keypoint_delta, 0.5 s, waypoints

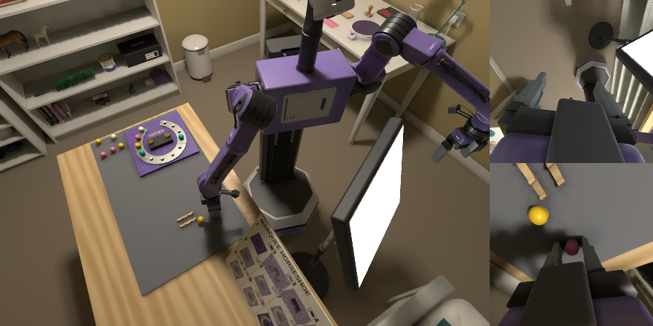R -147 1032 478, 0 100 0, -15 0 99, 41. L 657 754 531, 0 100 0, -98 0 -19, 94. Base. Camera 1060, -2 83 56, 100 3 0

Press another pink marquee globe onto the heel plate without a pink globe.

R500484500494500540507500461 L500500500 B500500500
